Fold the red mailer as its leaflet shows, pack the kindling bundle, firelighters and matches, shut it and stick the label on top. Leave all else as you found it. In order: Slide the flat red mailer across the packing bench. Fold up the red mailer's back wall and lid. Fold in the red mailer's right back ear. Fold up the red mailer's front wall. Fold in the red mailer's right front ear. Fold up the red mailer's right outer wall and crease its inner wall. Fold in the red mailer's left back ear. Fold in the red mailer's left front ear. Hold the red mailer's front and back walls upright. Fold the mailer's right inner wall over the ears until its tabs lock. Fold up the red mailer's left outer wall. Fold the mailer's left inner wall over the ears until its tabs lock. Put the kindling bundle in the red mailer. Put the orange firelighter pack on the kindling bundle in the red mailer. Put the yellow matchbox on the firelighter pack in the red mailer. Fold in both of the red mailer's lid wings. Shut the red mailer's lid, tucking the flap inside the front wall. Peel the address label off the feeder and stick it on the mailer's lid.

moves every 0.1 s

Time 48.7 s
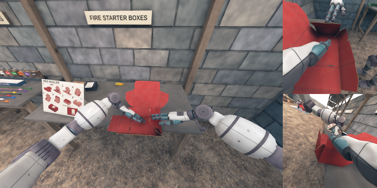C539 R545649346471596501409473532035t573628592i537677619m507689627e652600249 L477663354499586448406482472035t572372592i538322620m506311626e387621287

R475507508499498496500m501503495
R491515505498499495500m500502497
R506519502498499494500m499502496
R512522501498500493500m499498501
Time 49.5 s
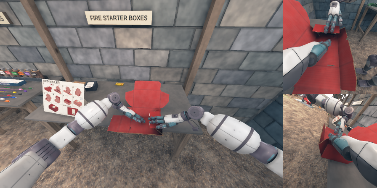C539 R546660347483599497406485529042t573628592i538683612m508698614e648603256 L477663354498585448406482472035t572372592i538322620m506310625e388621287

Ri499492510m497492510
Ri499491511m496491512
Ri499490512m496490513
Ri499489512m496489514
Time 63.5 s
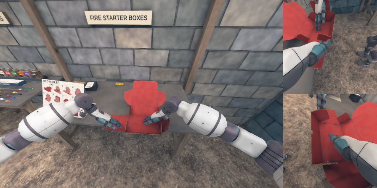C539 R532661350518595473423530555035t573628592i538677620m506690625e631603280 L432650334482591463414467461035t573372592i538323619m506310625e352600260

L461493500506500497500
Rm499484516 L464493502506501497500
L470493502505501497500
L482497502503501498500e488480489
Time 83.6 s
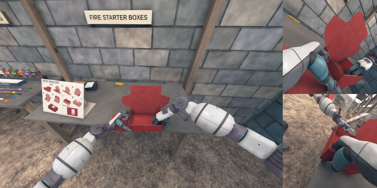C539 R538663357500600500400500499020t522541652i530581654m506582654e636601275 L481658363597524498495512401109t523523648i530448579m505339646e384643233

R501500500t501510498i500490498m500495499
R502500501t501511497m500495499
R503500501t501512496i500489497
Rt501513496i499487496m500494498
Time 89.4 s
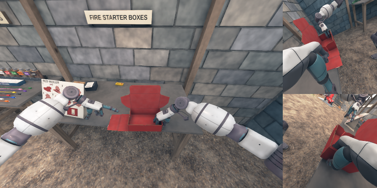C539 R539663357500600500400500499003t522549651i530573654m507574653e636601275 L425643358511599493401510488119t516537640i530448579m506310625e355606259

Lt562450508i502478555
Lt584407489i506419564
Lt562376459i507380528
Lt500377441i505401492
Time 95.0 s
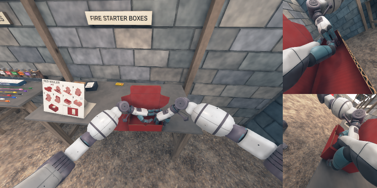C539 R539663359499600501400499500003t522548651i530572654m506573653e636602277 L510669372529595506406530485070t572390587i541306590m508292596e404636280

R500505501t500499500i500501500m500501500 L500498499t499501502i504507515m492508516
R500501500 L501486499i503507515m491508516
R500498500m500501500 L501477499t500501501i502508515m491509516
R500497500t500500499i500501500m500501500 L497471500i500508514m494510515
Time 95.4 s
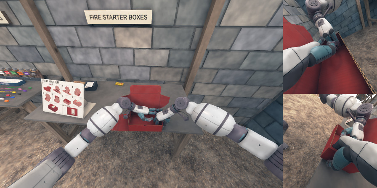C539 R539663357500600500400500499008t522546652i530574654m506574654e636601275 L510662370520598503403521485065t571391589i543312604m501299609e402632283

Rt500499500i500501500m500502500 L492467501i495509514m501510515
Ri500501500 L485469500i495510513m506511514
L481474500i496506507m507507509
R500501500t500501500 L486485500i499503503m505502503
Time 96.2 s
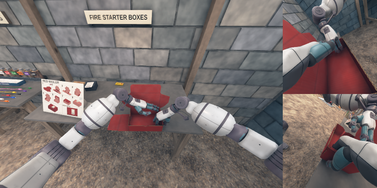C539 R539662357500600500400500499011t522545652i530576654m506576654e636601275 L503648370514599502402514485052t572389585i538322619m506311626e397626288

Rt500503499i499499499 Lt500500499
hold
Ri500498499
R500502499
L500502500
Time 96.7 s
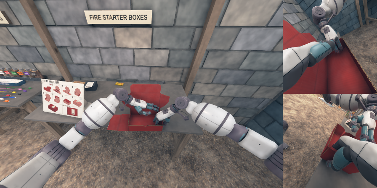C539 R539662357500600500400500499010t522545652i530576653m506576654e636601275 L503648370514599502402514485052t572389584i538322619m506311625e397626288

hold
R500501500
Rt501503499i500497500m500499499
hold
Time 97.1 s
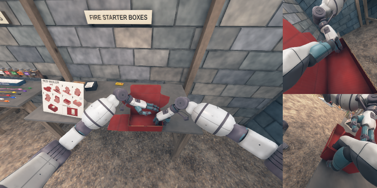C539 R539662357500600500400500499010t522545652i530575654m506576653e636601275 L503648370514599502402514485052t572389584i538322619m506311625e397626288

Rt500497499i500502500m500503499 L493499495499499501500
Rt500493500i500505500m500506500 L478494486497497502500
Rt500491501i500507500m500506501 L463489478496495502500
Rt500492502m500503502 L453487473495494502500t501500500
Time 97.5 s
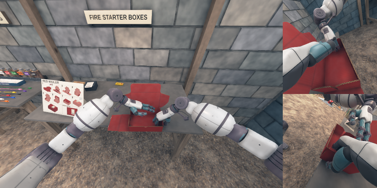C539 R539662357499600500400499499020t522540651i530580654m506581653e636601275 L494645365512599500403512480052t572389584i538322619m506311625e389624283

R500493499i500504501 L449487471494493503500t502499500
R501478500 L449487471493493503500t503499501
R501465501i500500501 L449489471494493503500t503499501
R500460500i500498500e506482507 L447494470496493503500t503500501
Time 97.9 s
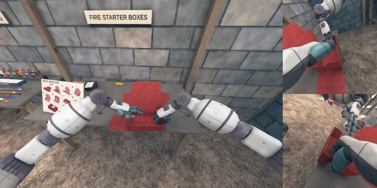C539 R539652357500600501400500499029t521534653i530583655m506583655e637598275 L470640350508599493405505468050t576388585i538322619m506311625e371618270

R502462503i500497500m499498499 L446501469498492503500t499500500
R506469509t500501500 L446507470499491502500
R510482514499500500500 L450512471500492501500
R510495515 L457514474501493501500t501500500
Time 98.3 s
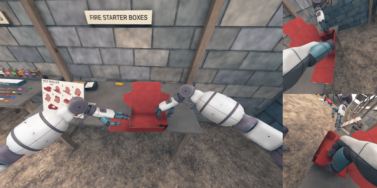C539 R542641361500600500400500499026t522535653i530581655m505581654e639593279 L451642339507600493409504458050t574388585i538322619m506311625e352607249

R509505514m501500500 L462515476502493501500t502500500
R506512509 L471522474501495500500t504500501e469457463
R503518503i500501500 L480531470500496498500e471449472
R502525501 L490539469499497497500t498500499e481465477
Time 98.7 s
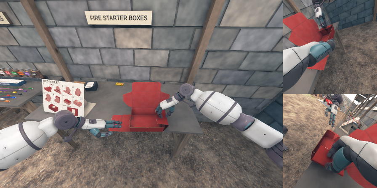C539 R543642365498600500400498499025t522535653i530579654m506581654e637593281 L438654326509599496414506450050t578388585i538322619m506311625e339589233

R503531501 L498544470499499496500e493489479
R505533501i499503501 L504542475498500496500t497500499
Ri499504502m499502501 L505535481498500497500t500501500
R506525501t500502500i499506502 L504522489499500498500t502500501
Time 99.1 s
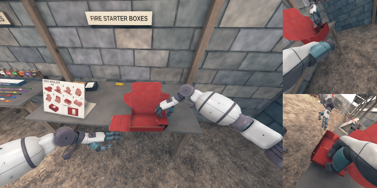C539 R543643366496600500400496499024t521535653i530578652m506580653e637595281 L439670315515599494415510449051t575388584i538322619m506311625e338588226

R505515501t500505499i500503502m500501501 L502509498
R505504501t501508498i500500501m500500501 Lt499500500
R504494501 L501499503
R506488493498507494500t500496501i500501501m500501501
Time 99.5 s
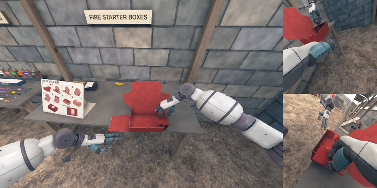C539 R544640364499600499400499500018t522542652i530579654m506580654e637593279 L439670313515599494415510449051t575388584i538322619m506311625e337588223

R509484480495516492500e518481489 Lt501500500
R512485471493521491500 Lt502500500
R514487469492522491500 Lt503500501
R514489472491522492500
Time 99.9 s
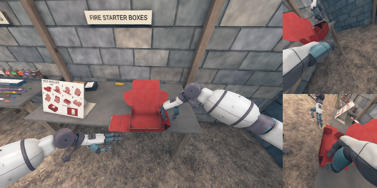C539 R550634352510599487405513530026t522535653i530581654m506581655e645586274 L439670314515599494415510449051t577388585i538322619m506311625e337588224

R513490476491520493500 Lt498500500
R508494484494514495500 Lt497500499
R503498493 Lt498500499
hold
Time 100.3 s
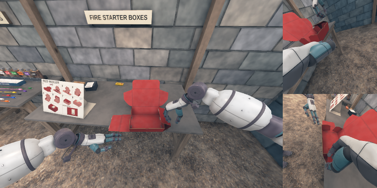C539 R553632346513597479413521544026t522535653i530581654m506581655e650582270 L439670314515599494415510449051t575388584i538322619m506311625e337588223

Lt502500500
hold
Lt499500500
hold
L500500500
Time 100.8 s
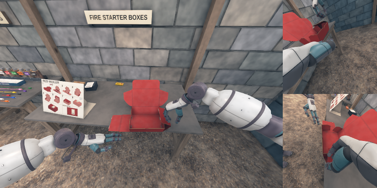C539 R553632346513597479412521544026t522535653i530581654m506581655e650583270 L439670314515599494415510449051t575388584i538322619m506311625e337588223

Lt501500500
L500500500t502500500
Lt503500501
hold
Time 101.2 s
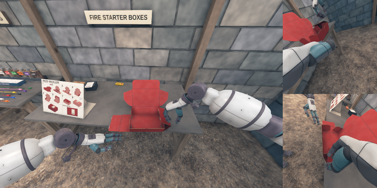C539 R553632346513597479412521544026t522535653i530581654m506581655e650583270 L439670314515599494415510449051t576388584i538322619m506311625e337588223

Rt501500500i500502501 Lt498500500
Rt524510499i501522502m500510503
Rt553533487i503552495m500535506 Lt498500499
Rt561555468i506580475m500574495
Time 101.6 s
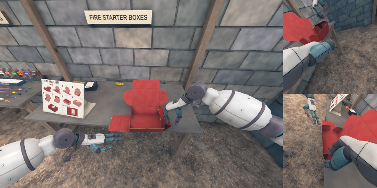C539 R553632346513597479412521544031t535539654i530593656m506587657e650583270 L439670314515599494415510449050t575388585i538322619m506311625e337588223

Rt539569450i506572465m500586477 Lt502500500
Rt504564449i504540475m501571466
Rt487542466i502513488 Lt499500500
Rt490518484i501506493m501515486
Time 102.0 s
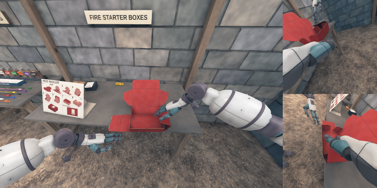C539 R553632346513597479412521544041t586616599i537672626m506682634e650583270 L439670314515599494415510449051t576388584i538322619m506311625e337588223

Rt490506498
R501502500501499503500 L502495502499500501500t501500500
R503507502506497511500 L507479507498500503500t502500501
R507512505511495519500t498501499 L512463512497500506500t504500501
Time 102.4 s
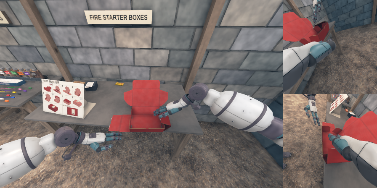C539 R553633347507598482410514542036t573627593i537677620m507690626e652584266 L440666315513599493414508449050t575388584i538322619m506311625e338588225

R509515507514495523500 L515453515496500508500
R510516507514495523500 L517452517496500509500t498500499e515525529
R508515507513495521500e506515470 L518458518496500509500e526544530
R506514507512496518500 L520466518495500508500e530542538
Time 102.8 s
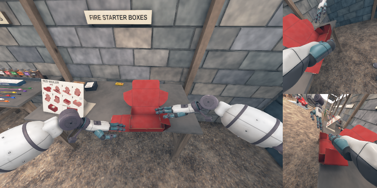C539 R555639350475597500409477534035t572628592i537677620m507690626e655590252 L446647322501599487414494449050t575388584i538322619m506311625e343597237

R506512507511496517500 L524473520495500507500t500501500e531532547
R506514506510496518500 L529484523495500507500t502500501
R506514506510496517500 L535491525495500507500
R503509504507498510500 L540493528494499508500t499500500
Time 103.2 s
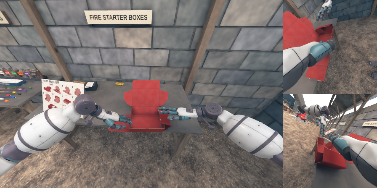C539 R556644353451587512416450523035t572628592i537677620m507690626e653601244 L457639331491598480415482450051t576388585i538322619m506311625e357610258

L544495529494499509500
L545496531494499509500
L545500530495499508500t501500500
L543511526496499507500t502500500
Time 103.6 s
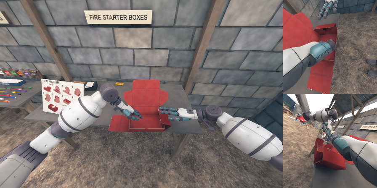C539 R556645354449585513418447521035t572628592i537677620m507690626e652602244 L473637342480594471419468451051t574388584i538322619m506311625e381616284

R501500499500499501500 L539524520497500506500t503500501
L529534512498500504500
R500500500500500500500 L519538506t498500500
L508536502t497500499
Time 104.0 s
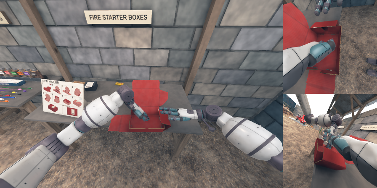C539 R556645354448585513418447521035t572628592i537677620m507690626e652603243 L487647350472590466423458452051t578388585i538322619m506311625e395620292

L501531500501500499500t498500499
L496524498
L494519497t502500500
L493521495m499502504
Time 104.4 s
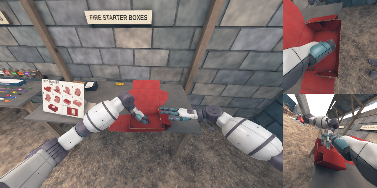C539 R557644354449585513418447521035t572628592i537677620m507690626e652603244 L488658350474591467422460451052t575388584i538322619m508309623e394623289

L493523496t499500500m497505507
L494520497m494505507
L497517498m491512514
Lt501500500m488512514
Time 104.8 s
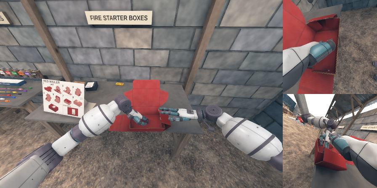C539 R557645354449585513418447521035t572628592i537677620m507690626e653603244 L487662350480594473420468449053t574388584i538322619m509305619e391625284

Lt502500501m487512514
Lt503500501m487512513
L498513500m489511512
R500501503 Lt498500499m490508508
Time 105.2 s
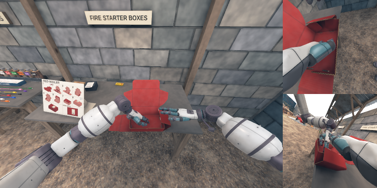C539 R557644354449585513418447521035t572628592i537677620m507690626e652603245 L487662350480595474419469450053t577388585i538323619m504307621e390625284

R500501505 Lm492507508
Lt498500499m494507508
Lm496510512
Lt502500501m497510511
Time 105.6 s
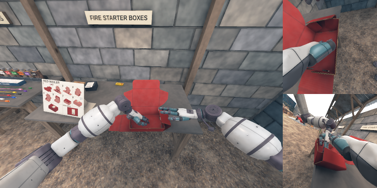C539 R556644355449585513418447521035t572628592i537677620m507690626e652603245 L487662350480594474419469451053t575388584i538323619m505306620e390625284

Lm498510512
Rt501500500 Lt499500500m498510512
Rt515489507i499494508m500496504 Lm497512514
Rt528458527i496484517m499484514 Lm496512513
